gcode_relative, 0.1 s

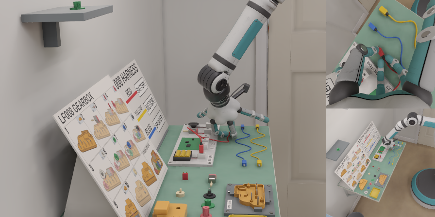R 586 -178 24, -34 -53 -78, 42 65 -63, 24, tips 0 -20 147, 113 -36 129, 12 16 147, -11 16 147, -111 -36 131. Camera 1033 1455 521, -14 -96 -24, -99 15 -4

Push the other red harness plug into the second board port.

G91 G1 X-0.9 Y0.2 Z-0.8 A0.0 B0.0 C0.0 S15.6
M100 (thumb) 0.0 4.0 0.0
M100 (middle) -1.0 -2.0 0.0
M100 (ring) 2.0 -2.0 0.0
